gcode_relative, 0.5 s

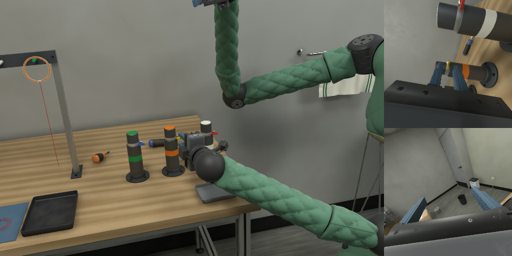R 775 -135 567, 56 83 -7, 80 -56 -19, 110. L 890 -180 131, 5 -100 0, 7 0 -100, 25. Camera 1218 856 609, -31 -88 -37, -93 35 -6

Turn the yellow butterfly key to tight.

T1 G91 G1 X0.0 Y0.5 Z0.1
T2 G91 G1 X-2.7 Y59.0 Z25.5 A-0.1 B0.1 C-0.1 S59.9
